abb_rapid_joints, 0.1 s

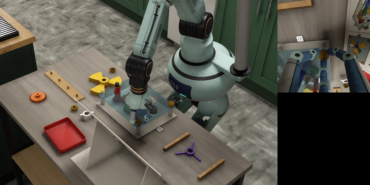R joints -21 21 104 -5 45 60, 425 171 68, -1 0 -100, 82 -58 -1, 21, tips 0 -19 146, 16 8 146, -16 9 146. Torso joints 165. Base. Camera 1171 1030 1115, -51 -59 -63, -77 64 2
MoveAbsJ [-21.1,21.3,104.4,-5.3,44.7,59.7], vmax, fine, tool0;
g_MoveTo 20.6;
Set_thumb [0.0,-18.6,146.0];
Set_index [15.6,8.5,146.0];
Set_middle [-16.3,9.1,146.1];
Set_torso [165.2];
Set_base [0.0,0.0,0.0];

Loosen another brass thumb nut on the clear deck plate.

MoveAbsJ [-21.2,21.2,104.5,-5.8,44.8,31.2], vmax, fine, tool0;
g_MoveTo 6.0;
Set_thumb [0.0,-2.5,137.8];
Set_index [-4.6,-2.0,134.0];
Set_middle [4.4,-2.8,134.0];
Set_base [-0.1,-0.1,0.0];
